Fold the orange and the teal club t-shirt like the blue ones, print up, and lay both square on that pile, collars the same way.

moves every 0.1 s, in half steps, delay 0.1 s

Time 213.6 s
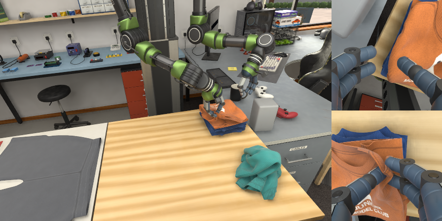C533 R550627434521598505405522479000t500492646i512507648m488506647e460551484 L593617462495600497414495450025t500522646i512479647m488479646e542556525

R481512496504500481500i500485493
R482514494505500476500
R484518493504500474500
R487520495504500474500
R487522497504500474500
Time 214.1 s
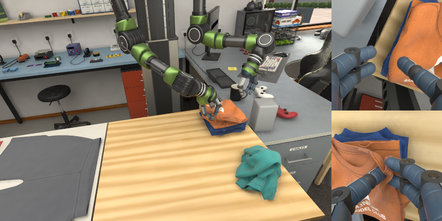C533 R547630433534594508409535479000t500492646i512507648m488506647e456551484 L593617462495600497414495450025t500522646i512479647m488479646e542556525

R489522498505500476500
R493522497505500478500
R498520500506500480500
R502518500504500483500
R502516501503500487500
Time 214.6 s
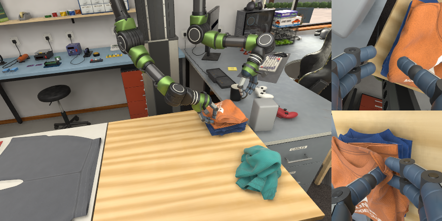C533 R546634433549586511416550481000t500492646i512507648m488506647e456550480 L593617462495600497414495450025t500522646i512479647m488479646e542556525

hold
hold
hold
hold
hold
R499496502t500518491m500487494
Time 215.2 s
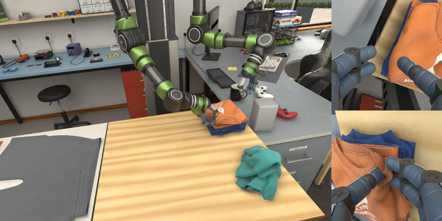C533 R547636433554583512419555482000t500492646i512507648m488505647e458549477 L593617462495600497414495450025t500522646i512479647m488479646e542556525

Rt500510495i500493496m500495497
R499494502t500493498i500508498m500509499
R497492503t500482499i500518499m500519499
R494490501t500480500i500520500m500521500
R492490502i500515500m500515500
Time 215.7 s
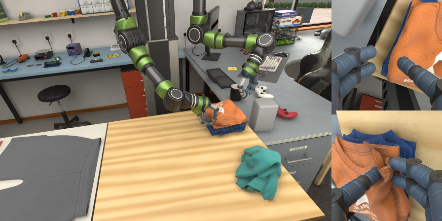C533 R547635433554583512419555482018t500482645i512516646m488516646e458549478 L593617462495600497414495450025t500522646i512479647m488479646e542556525

R490490500t500494500i500506500m500507500
R488490501t500499500m500501500
R485488499
R482488500
R475488500
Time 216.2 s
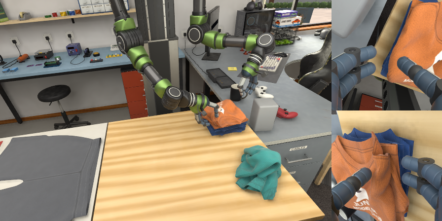C533 R545634432554583512419555482037t500473645i512526646m488526646e456551480 L593617462495600497414495450025t500522646i512479647m488479646e542556525

R469490501
R467492499
R466496502
R466498504
R467498508
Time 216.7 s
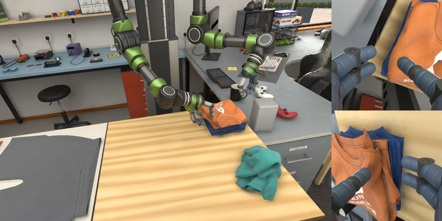C533 R539632432554583512419555482036t500473645i512526646m488526646e452552483 L593617462495600497414495450025t500522646i512479647m488479646e542556525

R466498514499500502500
R467498518499500504500
R468500522
R470502521499500504500
R477502518
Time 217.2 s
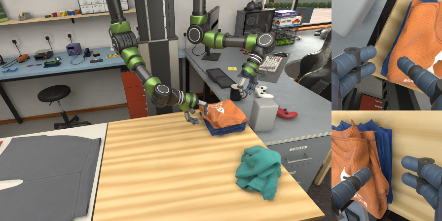C533 R532632435552584512418554481036t500473645i512526646m488526646e447554488 L593617462495600497414495450025t500522646i512479647m488479646e542556525

R488500509
hold
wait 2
R499502513 L500490498498498499500
R498506525500500498500 L499482496493498497500
R499510539501500496500 L498472492489496496500
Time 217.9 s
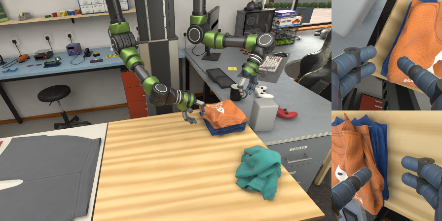C533 R530633436551585512417553481036t500473645i512526646m488526646e445555491 L593617462495600497414495449025t500522646i512479647m488479646e542556525

R502510545501500494500 L497466488487496495500
R507510548 L498460484485494495500
R513510548 L497454480484494493500
R525510546 L498448476482494494500
R537510545 L498444472480494492500
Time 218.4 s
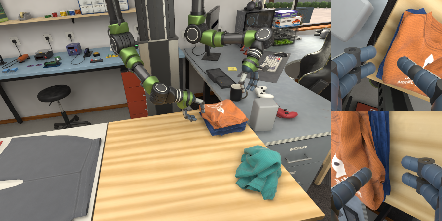C533 R531635445554584512419555481036t500473645i512526646m488526646e443556496 L593611459499599488415493447025t500522646i512479647m488479646e539556527

R547508536 L497440468478494493500
R549504526 L495438462478494493500
R547500518 L496436456478496493500
R544500512 L496436449477496491500
R539498509 L495434444477496491500
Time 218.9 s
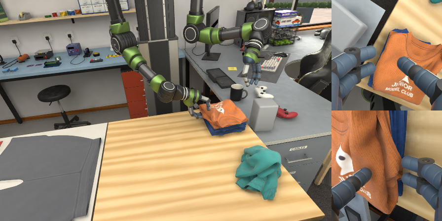C533 R540636452554584512419555481036t500473645i512526646m488526646e445555496 L593599451505597474417489445025t500522646i512479647m488479646e537556529

R535498508 L494432440477494491500
R528498506 L491430436477496491500
R520498506 L491430434477496491500
R502498501 L489428437479498490500
R481498498 L490428439481500490500
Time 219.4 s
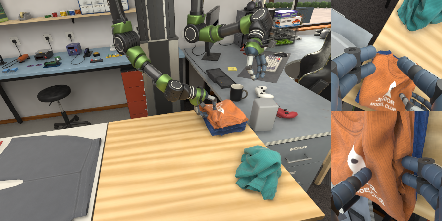C533 R548636453554584512419555481036t500473645i512526646m488526646e449555493 L592585438512591460418486444025t500522646i512479647m488479646e538556528

R468494495 L489424443482500492500
R464492494 L490424447482502492500
R472486494 L489424451484502491500
R482478492 L490426455484502491500
R493466489 L491428459486502493500
